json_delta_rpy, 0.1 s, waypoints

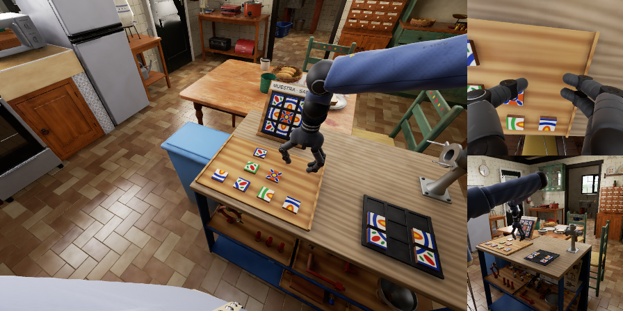R 713 43 68, 0 -3 -100, 3 -100 3, 62, tips 0 -43 169, 15 41 171, -15 41 171. Base. Camera 130 34 645, 62 33 -71, 46 -89 0

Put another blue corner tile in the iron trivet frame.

{"arm": {"position": {"x": 20.1, "y": 99.9, "z": -2.2}, "rotation": {"roll": 0.2, "pitch": -0.2, "yaw": -2.7}, "grip": 0.41, "thumb": {"thumb_x": 0.0, "thumb_y": 0.4, "thumb_z": 0.2}, "index": {"index_x": 0.0, "index_y": -0.2, "index_z": -0.4}, "middle": {"middle_x": 0.0, "middle_y": -0.3, "middle_z": -0.1}}, "base": {"forward": 0.1, "left": 0.0, "turn_left": 0.0}}
